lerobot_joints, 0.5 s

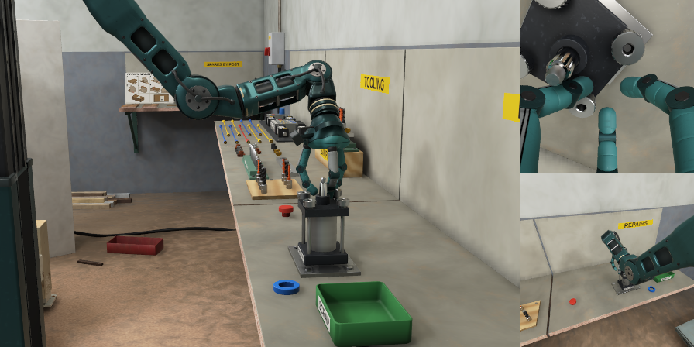R joints 0 34 71 -41 -100 -102, 561 -75 144, 0 0 -100, -4 100 0, 30, tips 0 -24 153, 20 12 152, -18 11 152. Torso joints 822. Base. Camera 192 -1298 433, 18 96 -20, 98 -18 -1
{"j1.pos": 0.4, "j2.pos": 33.5, "j3.pos": 71.4, "j4.pos": -40.8, "j5.pos": -99.9, "j6.pos": -101.9, "grip.pos": 20, "thumb_x.pos": 0.0, "thumb_y.pos": -24.5, "thumb_z.pos": 152.8, "index_x.pos": 20.2, "index_y.pos": 11.7, "index_z.pos": 152.2, "middle_x.pos": -18.5, "middle_y.pos": 10.7, "middle_z.pos": 151.6, "t1.pos": 821.9, "forward.pos": 0.0, "left.pos": 0.0, "turn_left.pos": 0.0}

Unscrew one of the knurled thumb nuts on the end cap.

{"j1.pos": 2.5, "j2.pos": 36.7, "j3.pos": 66.3, "j4.pos": -40.2, "j5.pos": -97.0, "j6.pos": -102.1, "grip.pos": 20, "thumb_x.pos": 0.0, "thumb_y.pos": -22.1, "thumb_z.pos": 152.0, "index_x.pos": 20.4, "index_y.pos": 11.6, "index_z.pos": 152.1, "middle_x.pos": -19.5, "middle_y.pos": 11.6, "middle_z.pos": 152.5, "t1.pos": 821.9, "forward.pos": 0.0, "left.pos": 0.0, "turn_left.pos": 0.0}
